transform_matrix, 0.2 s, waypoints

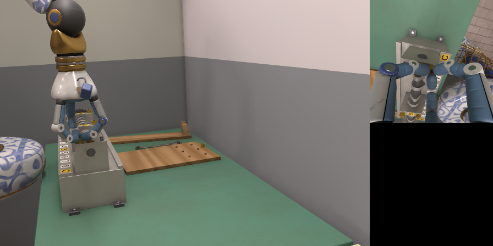R 321 -219 150, 0 0 -100, -96 29 0, 7, tips 0 -11 132, 10 6 133, -10 6 132. Base. Camera 305 -1027 353, 29 93 -22, 95 -30 -4
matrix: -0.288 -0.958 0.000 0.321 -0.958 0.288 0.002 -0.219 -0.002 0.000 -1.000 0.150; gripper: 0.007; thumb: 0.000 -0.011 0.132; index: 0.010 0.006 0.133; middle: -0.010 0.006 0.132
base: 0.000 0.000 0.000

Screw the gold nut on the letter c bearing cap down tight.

matrix: -0.271 -0.963 -0.008 0.322 -0.963 0.271 0.001 -0.219 0.001 0.008 -1.000 0.150; gripper: 0.010; thumb: 0.000 -0.013 0.132; index: 0.011 0.007 0.133; middle: -0.011 0.006 0.132
